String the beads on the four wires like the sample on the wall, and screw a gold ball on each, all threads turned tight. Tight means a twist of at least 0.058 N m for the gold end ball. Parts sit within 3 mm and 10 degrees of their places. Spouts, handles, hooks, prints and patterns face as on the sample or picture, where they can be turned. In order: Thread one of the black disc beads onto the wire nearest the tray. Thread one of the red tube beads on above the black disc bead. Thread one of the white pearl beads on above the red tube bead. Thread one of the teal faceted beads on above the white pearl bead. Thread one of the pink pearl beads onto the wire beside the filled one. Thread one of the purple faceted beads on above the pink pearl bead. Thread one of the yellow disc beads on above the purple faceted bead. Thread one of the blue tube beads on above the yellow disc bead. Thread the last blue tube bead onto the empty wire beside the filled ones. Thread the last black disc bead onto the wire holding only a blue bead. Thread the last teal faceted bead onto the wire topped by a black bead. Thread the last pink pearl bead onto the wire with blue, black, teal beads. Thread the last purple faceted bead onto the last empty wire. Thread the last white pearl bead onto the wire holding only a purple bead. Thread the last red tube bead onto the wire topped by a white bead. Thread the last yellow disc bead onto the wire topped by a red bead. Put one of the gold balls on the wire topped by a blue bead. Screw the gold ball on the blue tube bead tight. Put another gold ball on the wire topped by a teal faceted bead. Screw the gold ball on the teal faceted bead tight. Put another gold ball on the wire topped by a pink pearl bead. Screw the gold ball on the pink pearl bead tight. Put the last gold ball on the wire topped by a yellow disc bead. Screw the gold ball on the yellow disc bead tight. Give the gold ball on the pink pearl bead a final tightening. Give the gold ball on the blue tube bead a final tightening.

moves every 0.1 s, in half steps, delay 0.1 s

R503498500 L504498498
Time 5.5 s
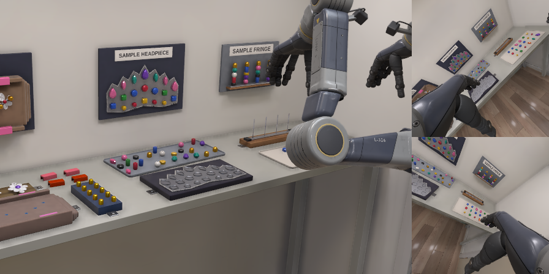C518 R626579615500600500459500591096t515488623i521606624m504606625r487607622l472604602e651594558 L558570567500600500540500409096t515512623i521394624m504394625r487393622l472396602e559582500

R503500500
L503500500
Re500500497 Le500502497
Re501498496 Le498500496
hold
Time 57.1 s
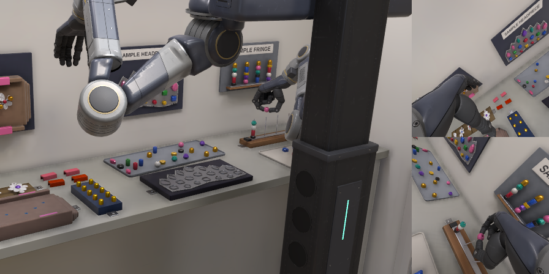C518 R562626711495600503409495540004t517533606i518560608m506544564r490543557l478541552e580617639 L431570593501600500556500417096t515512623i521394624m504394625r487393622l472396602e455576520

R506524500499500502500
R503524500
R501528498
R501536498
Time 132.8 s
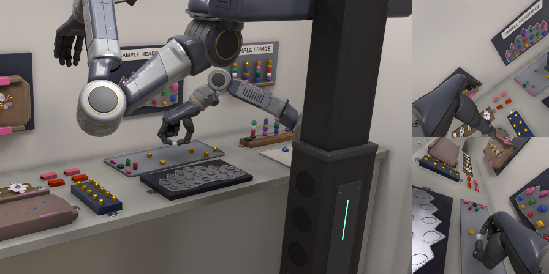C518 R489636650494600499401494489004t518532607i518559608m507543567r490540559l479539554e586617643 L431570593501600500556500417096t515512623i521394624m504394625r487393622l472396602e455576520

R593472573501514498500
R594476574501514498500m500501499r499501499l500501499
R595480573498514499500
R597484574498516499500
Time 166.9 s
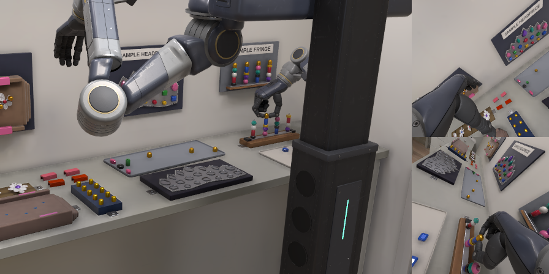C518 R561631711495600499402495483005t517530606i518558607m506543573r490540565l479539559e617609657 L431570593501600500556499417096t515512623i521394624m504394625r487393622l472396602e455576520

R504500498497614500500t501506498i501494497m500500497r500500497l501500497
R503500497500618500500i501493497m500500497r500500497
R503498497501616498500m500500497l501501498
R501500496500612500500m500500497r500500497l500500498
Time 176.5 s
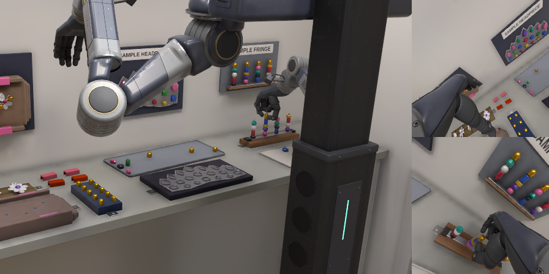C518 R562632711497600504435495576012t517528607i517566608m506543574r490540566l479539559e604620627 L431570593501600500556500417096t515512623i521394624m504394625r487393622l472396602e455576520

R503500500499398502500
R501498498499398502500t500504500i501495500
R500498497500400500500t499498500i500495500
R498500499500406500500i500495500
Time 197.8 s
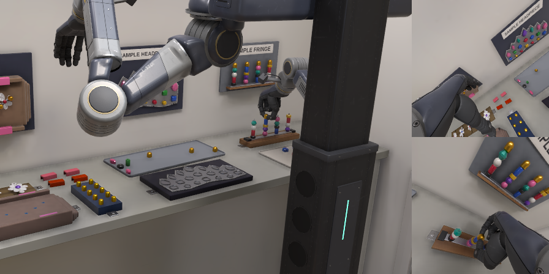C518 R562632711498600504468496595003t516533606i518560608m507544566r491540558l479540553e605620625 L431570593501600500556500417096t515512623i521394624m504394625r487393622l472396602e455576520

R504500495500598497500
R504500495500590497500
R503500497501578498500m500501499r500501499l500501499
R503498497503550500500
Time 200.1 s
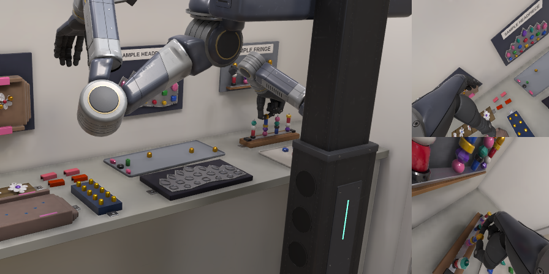C518 R563632710504600504571495571004t517533606i519559608m507545563r490543556l478541551e601615650 L431570593501600500556500417096t515512623i521394624m504394625r487393622l472396602e455576520

R503502500500438500500t501496501i500503499
R503502500499418502500t501496500i500504499
R502500501499408502500t500495500i499506500m500499503r500499502l500500501
R500498503502404501500t500498499m500499507r500498506
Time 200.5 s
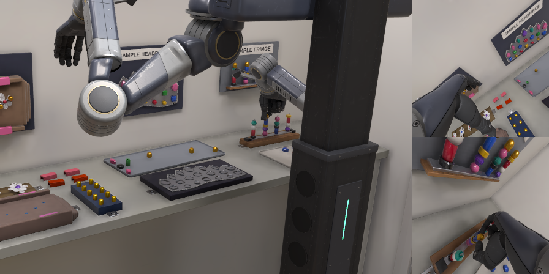C518 R563632710502600503536496593009t517530607i519562607m507545563r490543556l478542552e606618638 L431570593501600500556500417096t515512623i521394624m504394625r487393622l472396602e455576520

R500498503503402503500m500498507r500499504l501498504
R500498503503402503500t501500500m499499507r500497504l501499503
R502500501502396501500m499500505r500498504l501498505
R502500501502390501500t501505500i500495500m500501504r500499505l501499505e557484556
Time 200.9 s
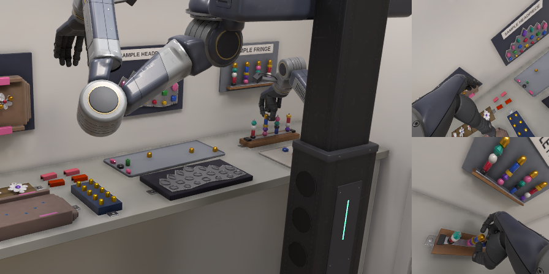C518 R562632710498600504463496593012t517528606i518567608m507543570r490541561l478540555e604621625 L431570593501600500556500417096t515512623i521394624m504394625r487393622l472396602e455576520

R502500501502386501500
R503500500499384502500i500495500
R501500498499384502500t500501500i501495500m500500501
R501498498499386502500t500497500i501495500
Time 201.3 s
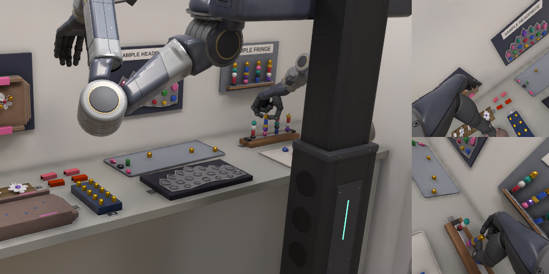C518 R562632711496600502406495533006t518531606i518562608m507544574r490540566l479539560e619615641 L431570593501600500556500417096t515512623i521394624m504394625r487393622l472396602e455576520

R500498497499402502500i501495500
R500498497499430502500t500500499i500498498
R501498498500482500500t500504498i500497497m500500498r500500498l500500498e503484521
R504498498500532500500t500507498i500495496m500500497r500500497
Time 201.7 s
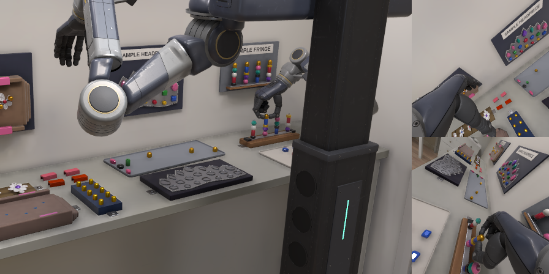C518 R561632710495600498407494463007t518529606i519558609m507544574r490540566l479539560e623603661 L431570593501600500556499417096t515512623i521394624m504394625r487393622l472396602e455576520

R505498497500564500500t500504499i501496498l501500497
R504498498500574500500t500504499i501494498m500500497r500500497l501501497
R503498500500568500500t501505498i501493497m500500497r500500497
R503498500500554500500t502504498m500500497l500500498
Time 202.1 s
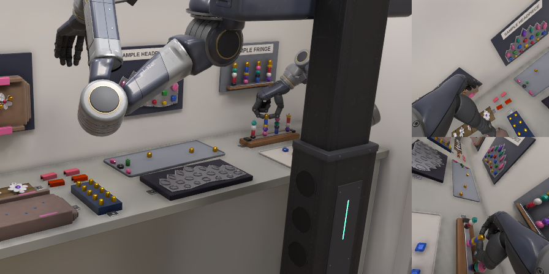C518 R562632711494600500400494501004t516533606i518559608m507544571r490540563l479539557e623610650 L431570593501600500556500417096t515512623i521394624m504394625r487393622l472396602e455576520

R503498500500528500500m500500497r500500497l500500498
R503498500500508500500t503504498i501494497m500500497l500500498
hold
Rm500500497r500501497l500501498
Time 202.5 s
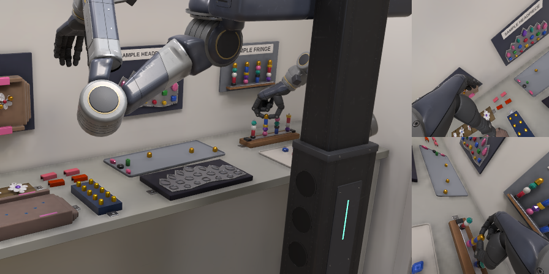C518 R562632711495600501403494526003t515533606i518559608m507544567r490540560l479540554e620614643 L431570593501600500556500417096t515512623i521394624m504394625r487393622l472396602e455576520

R503498500500506500500
R503500500500532500500e489512473
R504498498500552500500m500501498r499501499l500501499
R504498498500536500500
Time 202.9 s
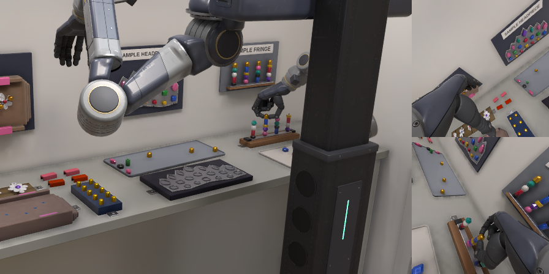C518 R562632711495600501407495535003t515533606i518559608m507544565r491541557l479541552e619615641 L431570593501600500556500417096t515512623i521394624m504394625r487393622l472396602e455576520

hold
Rt504504498r500502499
hold
hold
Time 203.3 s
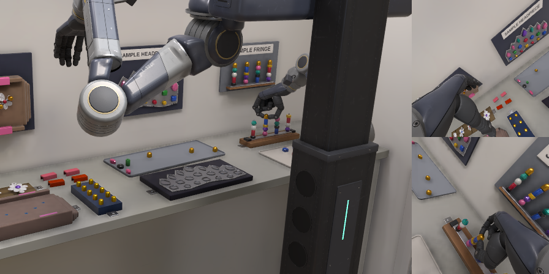C518 R562632711495600502413495550004t515533606i518559608m507545563r490542556l478542551e616617637 L431570593501600500556500417096t515512623i521394624m504394625r487393622l472396602e455576520

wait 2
Rt504506497i501492496
Rt505510494i503488493r500500501
Rt505512493i503486492
R503498497500504500500t505513493i503485492
R501498496500520500500i501484491r500500499
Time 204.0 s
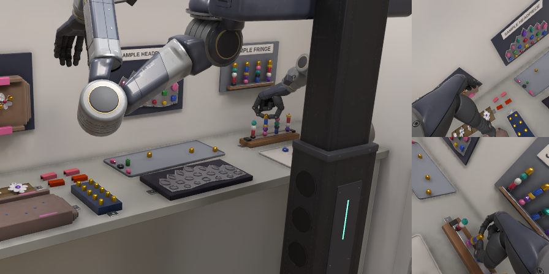C518 R562632711495600502413495550003t517534606i520559608m507545563r490543556l478542551e616617637 L431570593501600500556500417096t515512623i521394624m504394625r487393622l472396602e455576520

R503498497500538500500i503485492
R503500497500554500500t506513493
R503500497500564500500
R503500497500568500500
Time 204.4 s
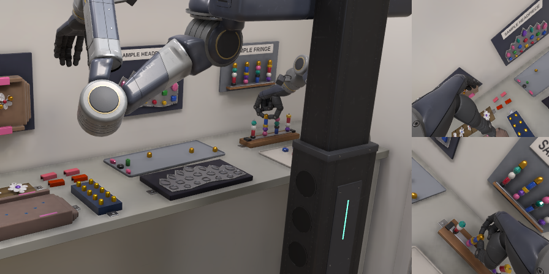C518 R562632711496600503429495570003t514534606i519559609m507545563r490543556l478542551e610619630 L431570593501600500556500417096t515512623i521394624m504394625r487393622l472396602e455576520

R501500496500570500500
R501500496500570500500
R504500495498570499500t510513493
R502500494498570499500
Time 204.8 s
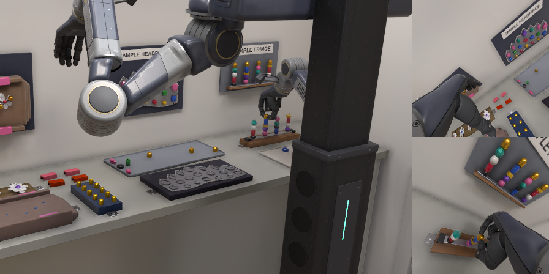C518 R563632711498600505473495596002t513534606i520558609m507545563r490543556l478542551e604621624 L431570593501600500556500417096t515512623i521394624m504394625r487393622l472396602e455576520

R501500496500568500500e517494551
R501500496501560498500
R500500497501548498500t505510495i501489494
R498498499500528500500t501503499i500496498
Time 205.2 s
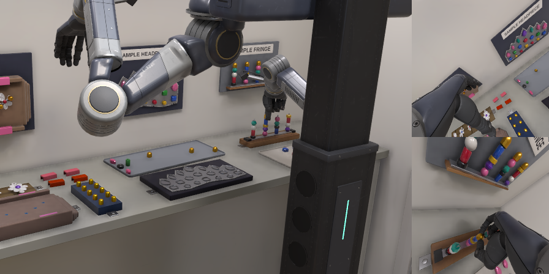C518 R563632710501600505522495597002t515534606i519558609m507545563r490543556l478542551e606620633 L431570593501600500556500417096t515512623i521394624m504394625r487393622l472396602e455576520

Rt500499500i500501500
Rt500497501i500502500
Rt501496500i500503500
R501500498t501495501i500504499
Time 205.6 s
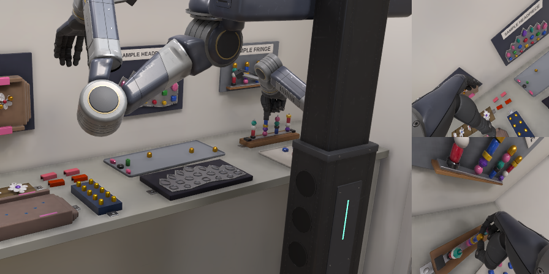C518 R563632710502600504534495594004t514533606i519560609m507545563r490543556l478542551e606619637 L431570593501600500556500417096t515512623i521394624m504394625r487393622l472396602e455576520

Rt502494501i499507499m500499505r500498504l500500503
Rt502497500i499505499m500498507r500499503l500499503
Rm500499509r500498507l501498506
Rt501501499r500500504
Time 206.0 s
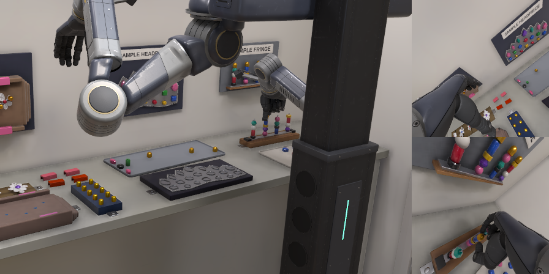C518 R563632710502600504534495594013t516527607i518566608m507543567r490542559l478541553e606619637 L431570593501600500556500417096t515512623i521394624m504394625r487393622l472396602e455576520

Ri499499500m500501504r500500504l500500503
Rr500500502l500500502
Rt501500500r500500502l500500502
hold
Rr500499502
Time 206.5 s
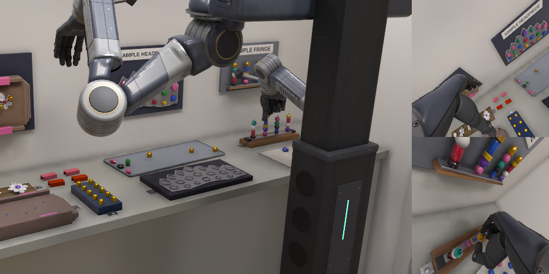C518 R563632710502600504534495594012t517527606i517566608m507544574r490541565l479540559e606619637 L431570593501600500556500417096t515512623i521394624m504394625r487393622l472396602e455576520

R501498498i500501500
R497488495
R486478486500498500500
R460482466500494500500
R435492447500492500500
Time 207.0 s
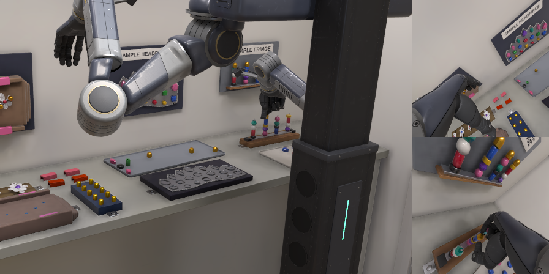C518 R561630709502600504533495594013t517527606i517567608m507544574r490540566l479540559e606618639 L431570593501600500556500417096t515512623i521394624m504394625r487393622l472396602e455576520

R416506432500490500500i501496498e482496521
R413512432500488500500i500499499e478494523
R416520432500488500500e472494524
R418526433499490502500
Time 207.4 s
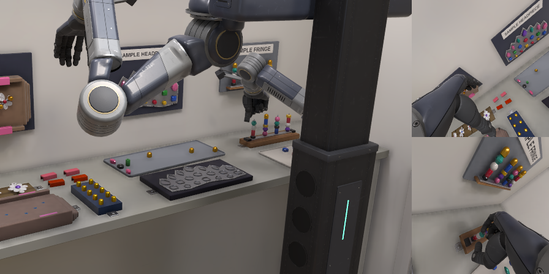C518 R544630695502600505526495596013t518527606i518567607m507544574r490540566l479540559e601617643 L431570593501600500556500417096t515512623i521394624m504394625r487393622l472396602e455576520

R419534434499490502500
R425540440500490500500
R442542454499492502500
R460540466499494502500
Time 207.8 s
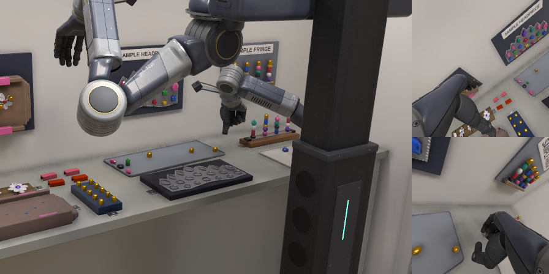C518 R526637681502600506519494598013t518527606i517567607m507544574r490540566l479540559e593616647 L431570593501600500556500417096t515512623i521394624m504394625r487393622l472396602e455576520

R480530483
R495518493
R501508498
hold
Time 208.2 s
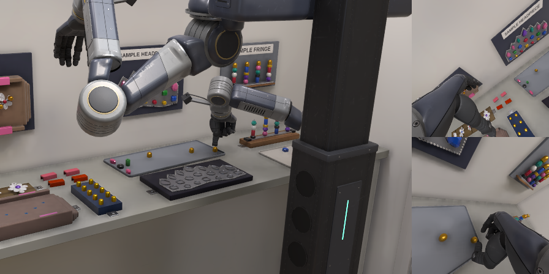C518 R520644676501600505516495599013t518527606i517567607m507544574r490540566l479540559e591616647 L431570593501600500556500417096t515512623i521394624m504394625r487393622l472396602e455576520

R503500500
hold
hold
R503510503502498501500
R503520503
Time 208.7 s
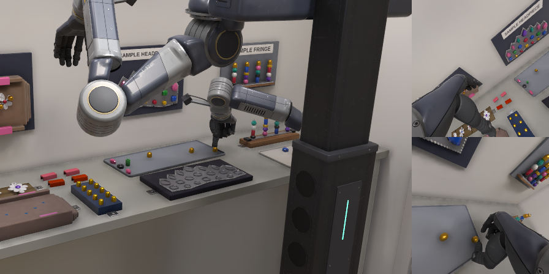C518 R520645676501600505516495599013t518527606i517567607m507544574r490540566l479540559e591616646 L431570593501600500556500417096t515512623i521394624m504394625r487393622l472396602e455576520

R502524501e507502498
R503522500t500504500i500496500e504500501
R503514500
R503508500t500504500i501495500
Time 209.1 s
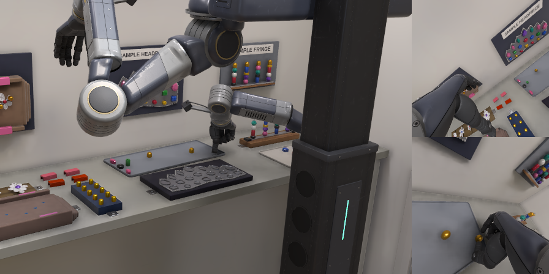C518 R520650677501600506515494599011t518529606i517565607m507544574r490540566l479540559e592617645 L431570593501600500556500417096t515512623i521394624m504394625r487393622l472396602e455576520

Ri501495500
Rt500502500
Ri500495500
Rt500499500i500499500
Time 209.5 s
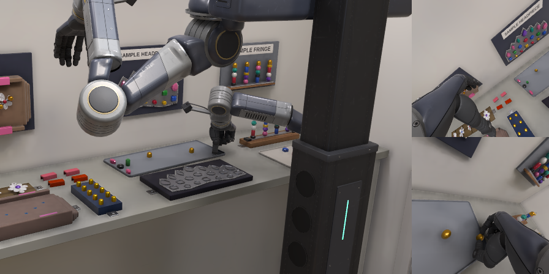C518 R520651677501600506515494599005t518532607i518560608m507544574r490540566l479540559e593617645 L431570593501600500556500417096t515512623i521394624m504394625r487393622l472396602e455576520

Rt500501498i500498498m500500498r500500498l500500499
Rt500502498m500500497r500500497l500500497
R503496500t501505498i501496498l501500497
R503480500t500503499m500500497r500500497
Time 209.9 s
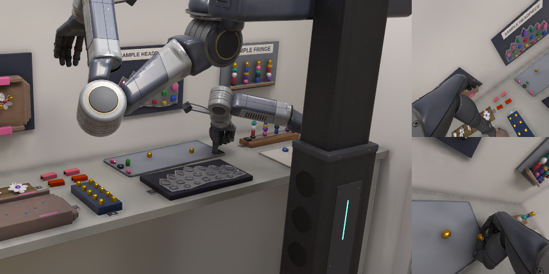C518 R520651677501600506515494599004t518532605i518560607m507544571r490540564l478540557e593617645 L431570593501600500556500417096t515512623i521394624m504394625r487393622l472396602e455576520

R506460502500494500500m500500497r500500497l501501498
R517440511499474502500m500500497l500500498
R529430522499454502500i500496499m500500497r500500497l500500498
R538440527500442500500m500500497l500500498e547516435
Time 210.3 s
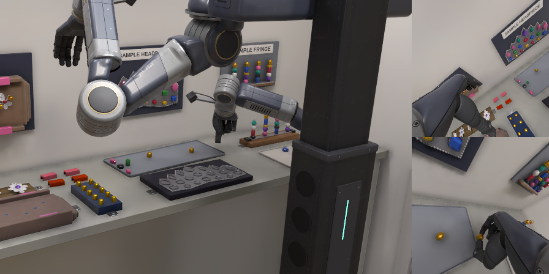C518 R522641679500600505501495600004t518533606i519559607m507544568r491540561l479540555e595617645 L431570593501600500556500417096t515512623i521394624m504394625r487393622l472396602e455576520

R542452531500434500500e537518410
R543460533500430500500m500501498r499501498e518512411
R543466536503428500500e505506439
R544472537504424501500l500501499e509502484
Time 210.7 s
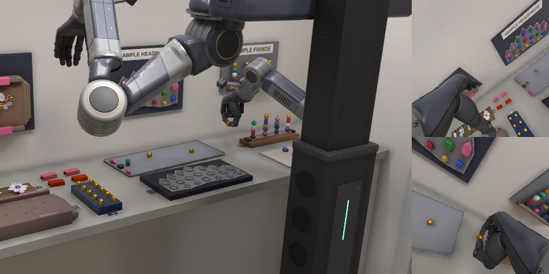C518 R530631686497600503453496588004t518533606i518559608m507545565r490540558l479540553e603620628 L431570593501600500556500417096t515512623i521394624m504394625r487393622l472396602e455576520

R546478539502422501500e527496530
R547482537500422500500r500502499e545484567
R547486534500420500500e557474585
R547488534500420500500e560466590
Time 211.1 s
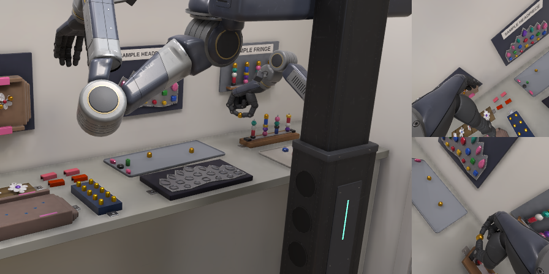C518 R540626694496600502412495547004t518533606i518559608m507545565r490542557l478541552e608619633 L431570593501600500556500417096t515512623i521394624m504394625r487393622l472396602e455576520

R545490533500422500500e553458589
R539494528500432503500e543456576
R529500522500446503500e533458560
R521504512499464502500
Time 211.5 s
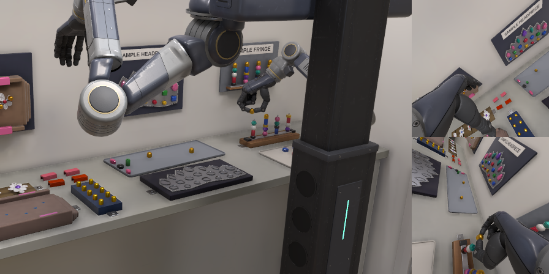C518 R549625702494600500400494494004t518533606i518559608m507545565r490542557l478541552e620610652 L431570593501600500556500417096t515512623i521394624m504394625r487393622l472396602e455576520

R512506505500480500500
R504504501500492500500
hold
hold
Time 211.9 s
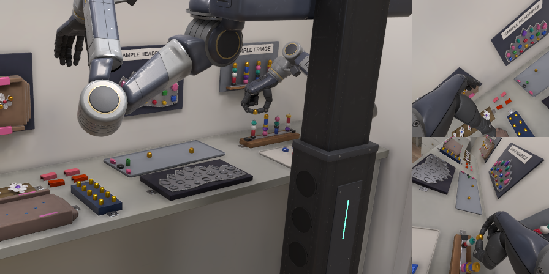C518 R551626703494600499402494481004t518533606i518559608m507545565r490542557l478541552e622606657 L431570593501600500556500417096t515512623i521394624m504394625r487393622l472396602e455576520

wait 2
R501510498t500502499i501495497
R501522498m500500499
R501524498r500500499l500500499
R503520500500506500500t500503499m500500498
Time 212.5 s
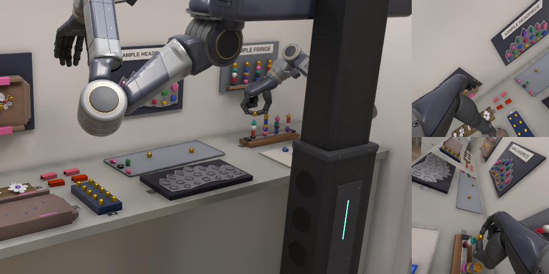C518 R550628703494600499402494481004t518533606i518559607m507545565r490542557l478541552e621607656 L431570593501600500556500417096t515512623i521394624m504394625r487393622l472396602e455576520

R503512500501530498500
R503502497500560500500
R505500497500588500500
R504502498500604500500
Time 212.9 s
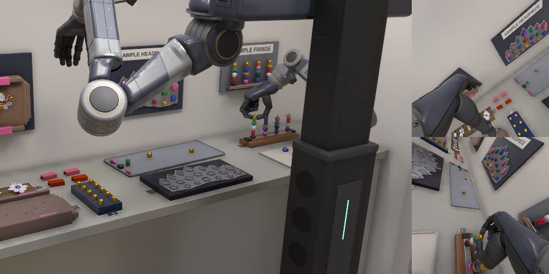C518 R551631703495600500400495504004t517533606i518559607m507545563r490542556l478541551e620612648 L431570593501600500556500417096t515512623i521394624m504394625r487393622l472396602e455576520

R503500497500612500500
R504500495500612500500
R504500495500602500500
R503500497498594499500
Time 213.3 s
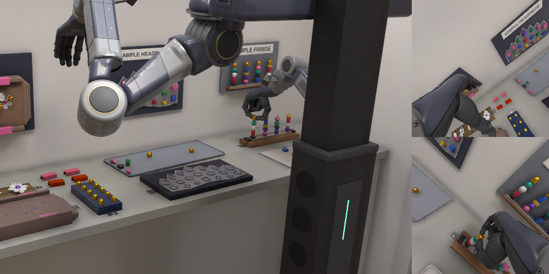C518 R551631703496600504435494576004t517533606i518559607m507545563r490542556l478541551e605620625 L431570593501600500556500417096t515512623i521394624m504394625r487393622l472396602e455576520

R502502494498592499500e513498532
R502502494500590500500
R503502497501588498500t501502499i501496498
R503502497500584497500t500501500i500498500
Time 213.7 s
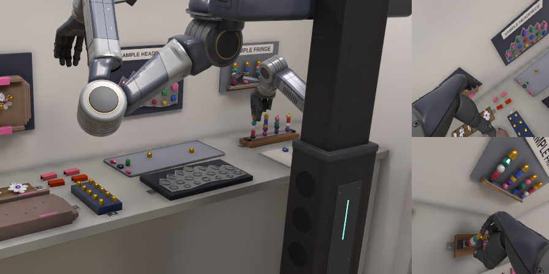C518 R552631702499600505500495600004t517533606i518560607m507545563r490542556l478541551e605620629 L431570593501600500556500417096t515512623i521394624m504394625r487393622l472396602e455576520

R501500496500572500500t500499500i500501500
R500500497500542500500t499497500i499502500
R501500498498514499500t500496502i500503500
Rt500495501i500504500
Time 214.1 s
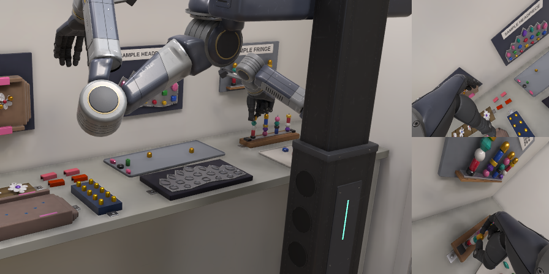C518 R552631702502600505548495587006t517532606i518561607m507545563r490542556l478541551e601617646 L431570593501600500556500417096t515512623i521394624m504394625r487393622l472396602e455576520

R504500498500500500500t500497500
R503500500m500499503r500499502l500500501
R502498501500494500500i499502500m500499507r500499504l500499504
R502500501500468500500m500498507l500499503
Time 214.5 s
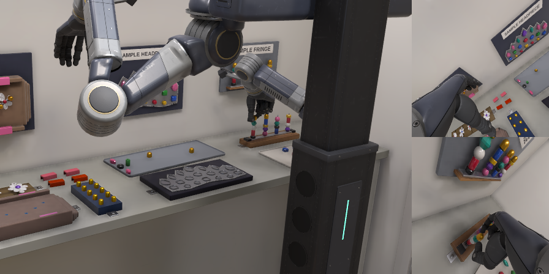C518 R552631702503600505549495587012t517528606i518565607m507545563r490542557l478541551e601616646 L431570593501600500556500417096t515512623i521394624m504394625r487393622l472396602e455576520

R503502500500440500500m500499507r500499506l501498505e529516438
R503500500499422502500m499500505r500499505l501499504
R503498500500414503500r500499505l501499504
R502496501502410501500m500501502r500500502
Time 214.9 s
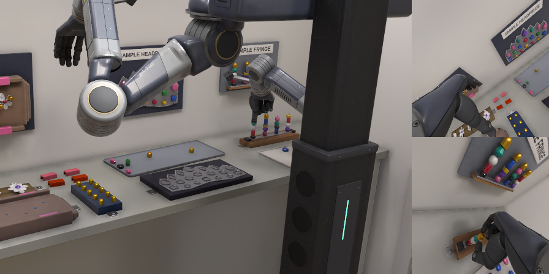C518 R552632702501600504511496599012t517528606i517566607m507543572r490540563l478539557e605619634 L431570593501600500556500417096t515512623i521394624m504394625r487393622l472396602e455576520

R497496503503408500500r500500502
R499500504502406501500t500505500i500495500m500500501l500500501
R502502504502402501500e545492540
R503500503502396501500
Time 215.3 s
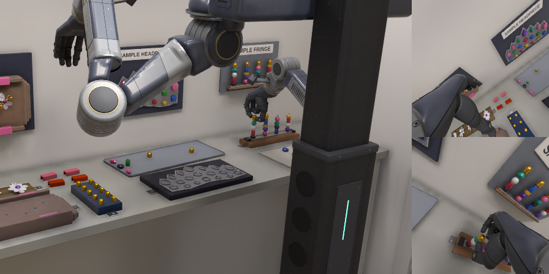C518 R551631703498600504445496583011t517528606i517566607m506544574r490540566l479539559e605621624 L431570593501600500556500417096t515512623i521394624m504394625r487393622l472396602e455576520

R504500498500390500500t500498500i500495500
R503500500499390502500t500497500i501495500
R500500500499404502500
R500498500500430500500t500500499i500499500
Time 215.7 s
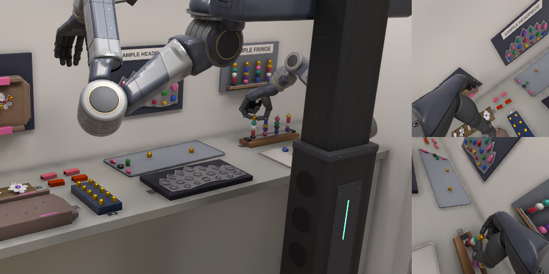C518 R551631703495600501402495517007t517530606i518560608m506543574r490540566l478539560e620613644 L431570593501600500556500417096t515512623i521394624m504394625r487393622l472396602e455576520

R503498497500488500500t500503499i500498498m500500499r500500499l500500499
R504500495498546499500t501506498i501496497m500500497r500500497l501500497
R505500497498584499500t501506498i501495497e472542416
R504500498500604500500t501505499i501494498m500500497r500500497l501501497
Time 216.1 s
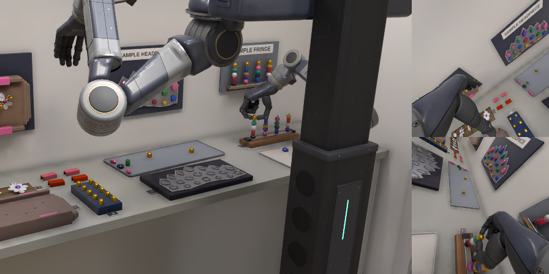C518 R551631703495600500400495505005t517531606i518559607m506543573r490540565l478539559e621612648 L431570593501600500556499417096t515512623i521394624m504394625r487393622l472396602e455576520

R503500497500608500500m500500497r500500497l501501497
R503498497500608500500t501504499m500500497r500500497
R503500497500602500500i501493497m500500497r500500497l500500498
R503500497501594498500m500500497r500500497l500500498
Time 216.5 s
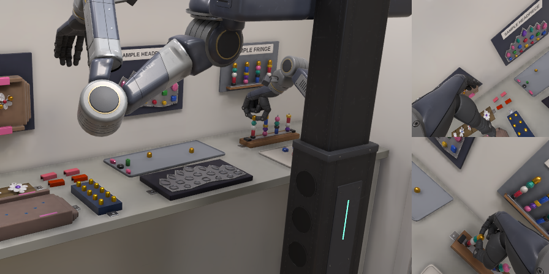C518 R551631703496600504434495575003t518533606i518559608m506544569r490540561l479540555e607620626 L431570593501600500556500417096t515512623i521394624m504394625r487393622l472396602e455576520

R503502497500590497500t500504498m500500497l500500498
R502502494498590499500m500500497r500501497l500501498e525492576
R504502495498590499500t500503498i501494497r500501498
R503502497501584498500t500501499i500498499m500500501r500500501l500500501
